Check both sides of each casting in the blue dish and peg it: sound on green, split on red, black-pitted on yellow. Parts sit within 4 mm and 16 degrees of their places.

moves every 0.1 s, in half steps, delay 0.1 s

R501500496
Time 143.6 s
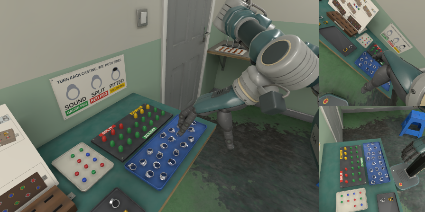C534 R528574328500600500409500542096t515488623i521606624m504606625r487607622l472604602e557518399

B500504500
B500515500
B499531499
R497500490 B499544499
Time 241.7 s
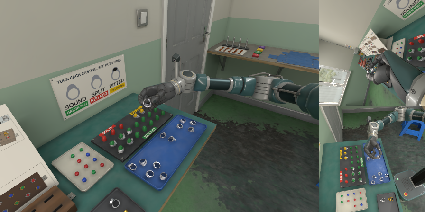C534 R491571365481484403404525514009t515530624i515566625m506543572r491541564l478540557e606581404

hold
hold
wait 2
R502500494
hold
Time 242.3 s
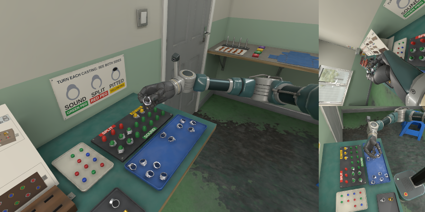C534 R491571366481483403404525514009t515530624i515566625m506543572r491541564l478540557e606582404

hold
hold
R478520489512504496500e482506497
R455544482525506491500e463504496
R433568480539510483500
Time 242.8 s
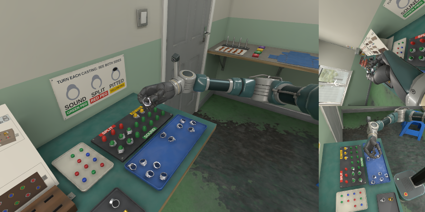C534 R490572365480486403405526516009t515530624i515566625m506543572r491541564l478540557e605583403

R419580483549514479500
R416588490557516475500
R416588499562516475500
R421584510563518475500
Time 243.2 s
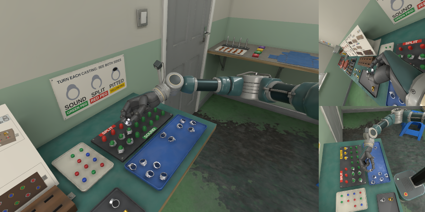C534 R473590362473520406411532532009t515530624i515566625m506543572r491541564l478540557e591578403

R425578520562518475500
R434568530562518475500
R440558539564518474500
R444546545564518474500e408454460
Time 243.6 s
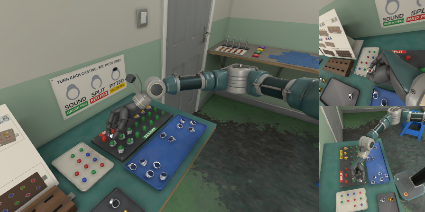C534 R457609367471562427421528555009t515530624i515566625m506543572r491541564l478540557e574569400

R449536549562518475500
R455526549561516477500
R462524547556516477500
R472520538547514480500
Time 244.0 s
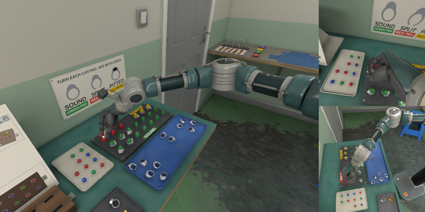C534 R447618379479591465433513573009t515530624i515566625m506543572r491541564l478540557e556561391

R480520529536510484500
R492518516523506492500
R500516504
R504510500
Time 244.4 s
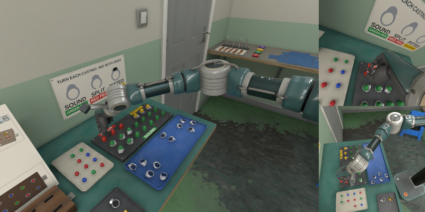C534 R442623386488599491439500579009t515530624i515566625m506543572r491541564l478540557e546560382

hold
R501500496
hold
hold
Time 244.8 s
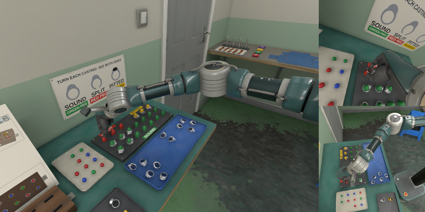C534 R442624386488599491439500580009t515530624i515566625m506543572r491541564l478540557e546561381

R501502496
R502508494
R502516494
R502520494
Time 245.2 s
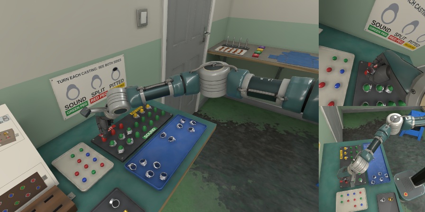C534 R442625386488599491439500580009t515530624i515566625m506543572r491541564l478540557e545562381

R501520496
R501518496
R501514496
R501508496
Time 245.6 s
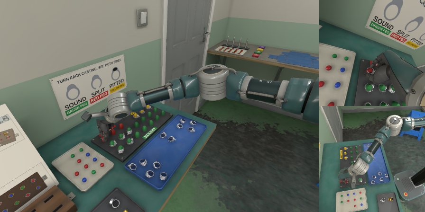C534 R442630386488599491439500580009t515530624i515566625m506543572r491541564l478540557e545564380

hold
hold
hold
Rt500501500i500498500
R501496498t501500500i500499500
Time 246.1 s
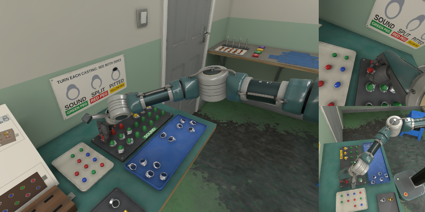C534 R442631386488599491439500580009t515530624i515566625m506543572r491541564l478540557e545565380

R501492498t500499500i500501500
R501488496t500498500i500502500e496490499
R503476497t500498500i500503500
R506464500t500497500i500503500
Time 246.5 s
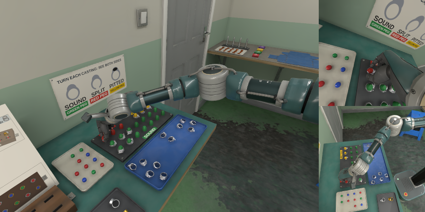C534 R442629386488599491439500580012t515528625i515567626m506543572r491541564l478540557e545564380

R525466503500504500500t500496500m500500501r500500501l500500501
R548474508501508498500
R577486513501514496500m500500502r500500502l500500501
R597494517502516494500l500500501e559486553
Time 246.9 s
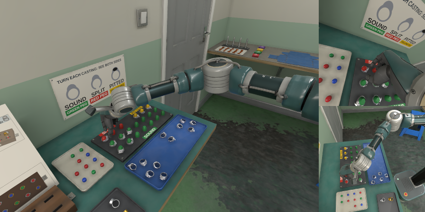C534 R449623387488599492443499582017t514524625i515570626m506543573r491541565l478540558e549560385

R608498521500518494500e568484552
R612498520500520494500e571486549
R614498521502520494500l501499501
R615504519502520494500
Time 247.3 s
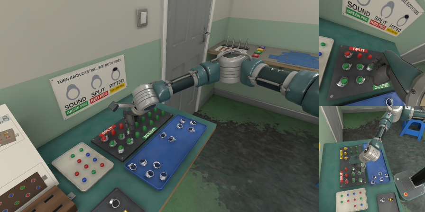C534 R472623392490599495454500589017t514524625i515570626m506543574r491541566l478540559e564556397

R614498521500520494500
R614500521501520492500e576494530
R614498521501520492500e578492526
R614498521502520494500e577490522
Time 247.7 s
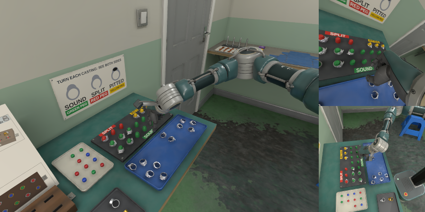C534 R496623397494600497468501595017t514524625i515570626m506543574r491541566l479539560e580555405

R616502522502520494500
R614500521500520494500
R610506522501520492500
R602514519501520492500
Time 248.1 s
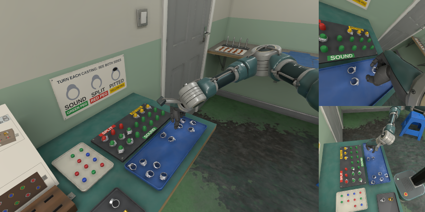C534 R520623402496600499482501598017t514524625i515570626m506543574r491541566l479539560e598554409

R584518516502516494500
R563516510501510496500
R535510505501506498500
hold
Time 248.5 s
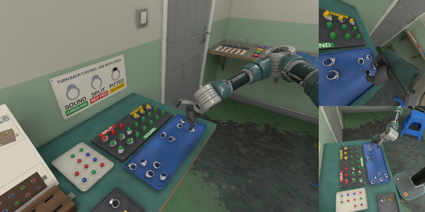C534 R536626405499600500492500600017t514524625i515570626m506543574r491541566l479539560e612555409

hold
hold
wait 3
R501496498
hold
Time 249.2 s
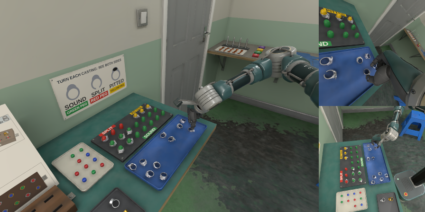C534 R536627405500600500493500600017t514524625i515570626m506543574r491541566l479539560e613556409

R503498499
hold
R501500498
R501506498
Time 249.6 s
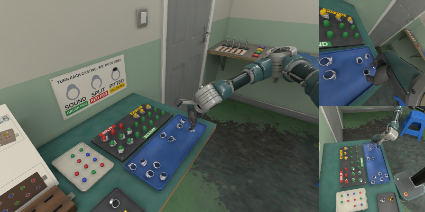C534 R537626406500600500493500600017t514524625i515570626m506543574r491541566l479539560e613555409

R501516498
R501524496
R501526496
R501524498e496502500
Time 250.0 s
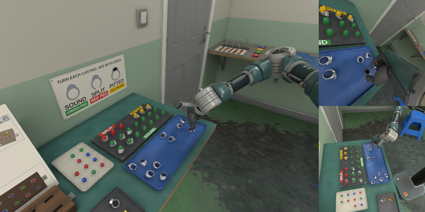C534 R536630406500600500492500600017t514524625i515570626m506543574r491541566l479539560e613556409

R501516498e496498500
R501508498
hold
R501500498
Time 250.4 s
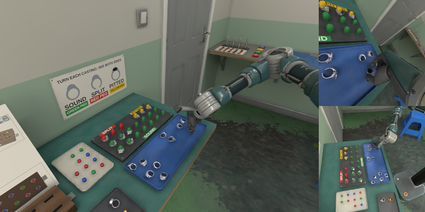C534 R537634406500600500492500600017t514524625i515570626m506543574r491541566l479539560e611557409

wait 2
Rt501506500i500494500
hold
R500500496t500506500i500493500
Rt500505500i501492500
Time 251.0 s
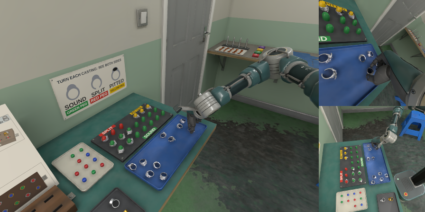C534 R536634406500600500493500600012t515528625i515568626m506543574r491541566l479539560e611557409

Rt500502500i501492499
Ri501494498r500500499l500500499
R501496496t500502499m500500499r499500498
R501484496m500500498l500501498
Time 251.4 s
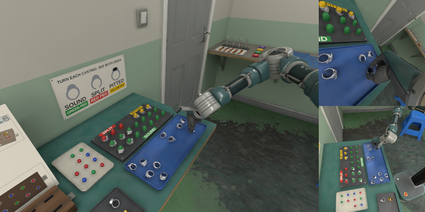C534 R536634406500600500493500600010t515529625i515565626m506543574r491541566l479539560e611557409

R491470494494498504500t501503499i500497499r500500498
R473462487485496511500
R451462477475492520500
R431464468465490529500
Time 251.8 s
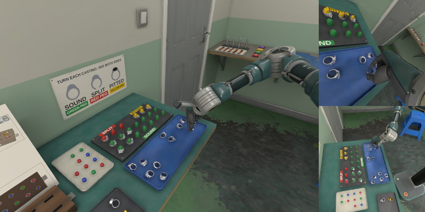C534 R534629404496600495491505599010t515528625i515564625m506543572r490541564l479540558e613556409

R420464462458488535500
R415464458453486537500
R416458456452486539500
R419446455452486541500e502496501
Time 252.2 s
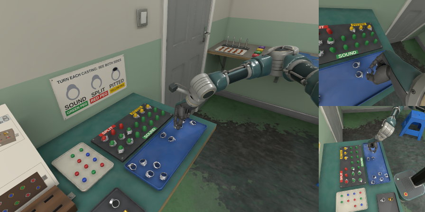C534 R517621396476591466479529593010t515528625i515564625m506543572r490541564l479540558e614555409

R422434457452486541500e502496501
R428422459452486541500e496500500
R435412464452486541500e496502500
R442402468452486541500
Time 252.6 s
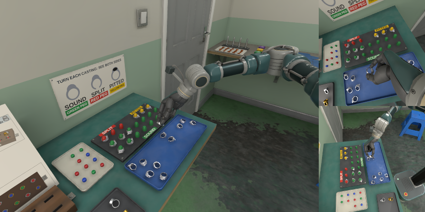C534 R500607386459564435458550576010t515528625i515564625m506543572r490541564l479540558e613554409

R448394473452486541500
R457386479452486541500
R465382486452486539500
R474382494453486537500
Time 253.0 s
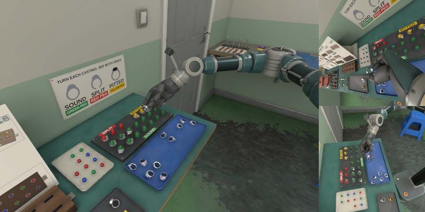C534 R488584380453524415435557551010t515528625i515564625m506543572r490541564l479540558e610556409

R483394500459488533500
R490414503467490528500
R497442503478494517500
R500474500490496509500
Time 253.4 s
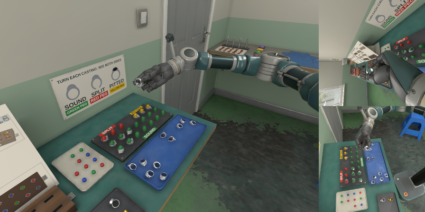C534 R484560381460488409419551529010t515528625i515564625m506543572r490541564l479540558e607562409

R501492496
hold
hold
hold
hold
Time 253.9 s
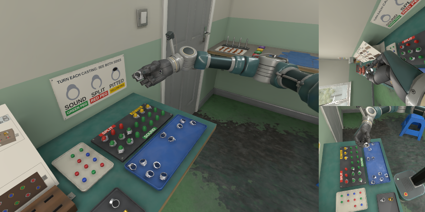C534 R484557381462483409417549526010t515528625i515564625m506543572r490541564l479540558e606563408

R502500494
hold
R501500496
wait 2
R494522489513502494500
R487550480526502489500
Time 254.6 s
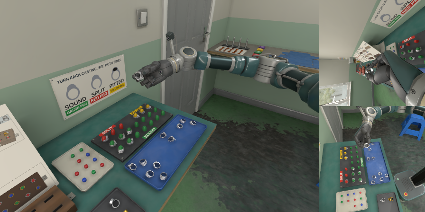C534 R484557381462483409417549526010t515528625i515564625m506543572r490541564l479540558e606563408

R480578475541502484500
R478596474550502481500
R478602480556502479500
R480604490561502477500
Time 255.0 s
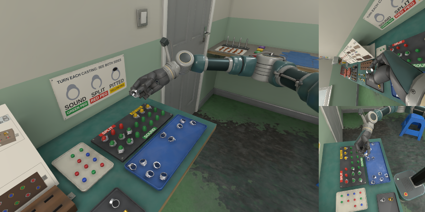C534 R480574377460511409422549540010t515528625i515564625m506543572r490541564l479540558e602561409

R484600498563502477500
R489594506563502477500
R492586516563504477500
R493576523563504475500
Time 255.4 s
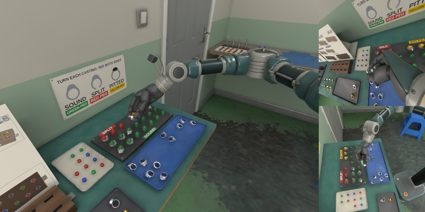C534 R477597377465554424430539560010t515528625i515564625m506543572r490541564l479540558e594557408

R497564529563502475500
R498556533561502477500e451484487
R499548536560504478500e450484485
R501542535557504480500e448488484
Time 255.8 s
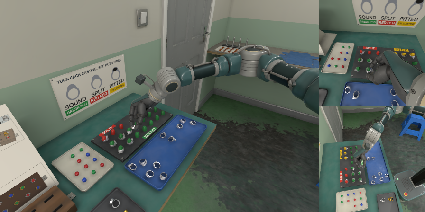C534 R476613385476586456437520575010t515528625i515564625m506543572r490541564l479540558e584553406

R502538527548502482500
R503534520536500486500
R503528510518500492500
R503518503
